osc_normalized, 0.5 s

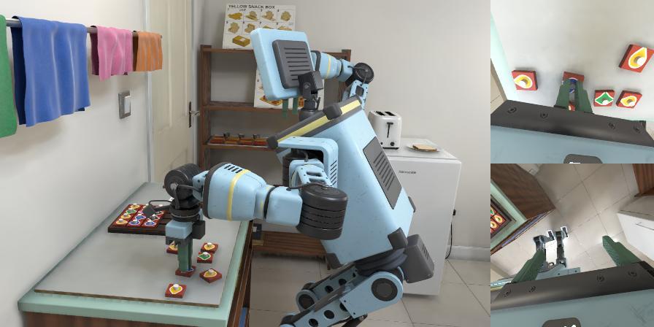R 311 -300 1133, 0 0 -100, 0 -100 0, 110. L 237 592 891, 0 0 -100, 17 -99 0, 11. Base. Camera -266 1342 1392, 41 -87 -27, -90 -43 3

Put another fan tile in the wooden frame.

[0.000, 0.000, 0.000, 0.000, 0.000, 0.000, -1.00, 0.212, -0.264, 0.276, 0.000, -0.001, 0.052, 1.00, 0.000, 0.000, 0.000]
